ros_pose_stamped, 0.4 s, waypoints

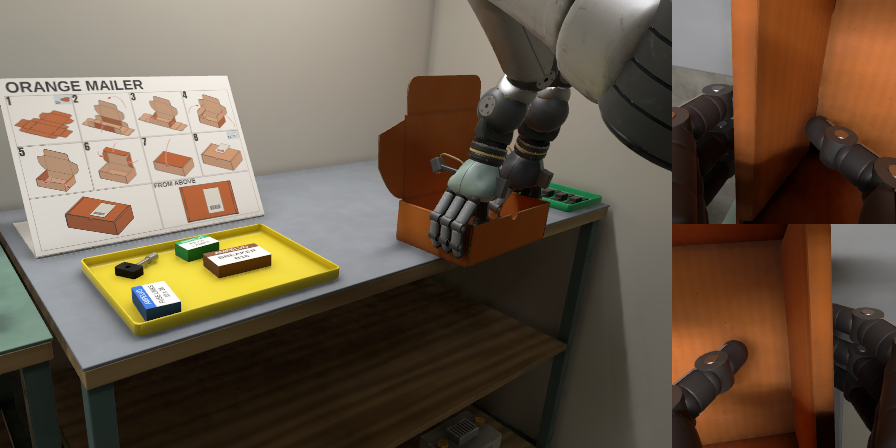R 632 -167 25, 30 -5 -95, 24 -96 12, 51, tips 0 -35 145, 23 34 146, 0 34 146, -23 33 146. L 532 34 29, 3 22 -98, 25 -95 -20, 29, tips 0 24 144, 23 -23 146, 0 -22 146, -23 -23 146. Base. Camera -157 633 367, 83 -44 -33, -45 -89 5
right_pose: {position: {x: 0.6318, y: -0.1669, z: 0.0254}, orientation: {x: 0.980, y: 0.127, z: 0.145, w: 0.044}}
right_gripper: {position: 0.0510}
right_thumb: {thumb_x: 0.0000, thumb_y: -0.0349, thumb_z: 0.1445}
right_index: {index_x: 0.0230, index_y: 0.0335, index_z: 0.1464}
right_middle: {middle_x: 0.0000, middle_y: 0.0337, middle_z: 0.1463}
right_ring: {ring_x: -0.0230, ring_y: 0.0335, ring_z: 0.1464}
left_pose: {position: {x: 0.5324, y: 0.0339, z: 0.0295}, orientation: {x: -0.986, y: -0.123, z: -0.029, w: 0.107}}
left_gripper: {position: 0.0289}
left_thumb: {thumb_x: 0.0000, thumb_y: 0.0241, thumb_z: 0.1438}
left_index: {index_x: 0.0230, index_y: -0.0226, index_z: 0.1459}
left_middle: {middle_x: 0.0000, middle_y: -0.0225, middle_z: 0.1457}
left_ring: {ring_x: -0.0230, ring_y: -0.0234, ring_z: 0.1456}
base: {forward: 0.0000, left: 0.0000, turn_left: 0.000}

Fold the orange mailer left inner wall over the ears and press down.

right_pose: {position: {x: 0.6311, y: -0.1678, z: 0.0117}, orientation: {x: 0.980, y: 0.128, z: 0.143, w: 0.059}}
right_gripper: {position: 0.0618}
right_thumb: {thumb_x: 0.0000, thumb_y: -0.0449, thumb_z: 0.1465}
right_index: {index_x: 0.0230, index_y: 0.0337, index_z: 0.1464}
right_middle: {middle_x: 0.0000, middle_y: 0.0341, middle_z: 0.1464}
right_ring: {ring_x: -0.0230, ring_y: 0.0338, ring_z: 0.1464}
left_pose: {position: {x: 0.5324, y: 0.0380, z: 0.0267}, orientation: {x: -0.989, y: -0.124, z: -0.030, w: 0.067}}
left_gripper: {position: 0.0133}
left_thumb: {thumb_x: 0.0000, thumb_y: 0.0202, thumb_z: 0.1438}
left_index: {index_x: 0.0230, index_y: -0.0228, index_z: 0.1460}
left_middle: {middle_x: 0.0000, middle_y: -0.0214, middle_z: 0.1457}
left_ring: {ring_x: -0.0230, ring_y: -0.0236, ring_z: 0.1457}
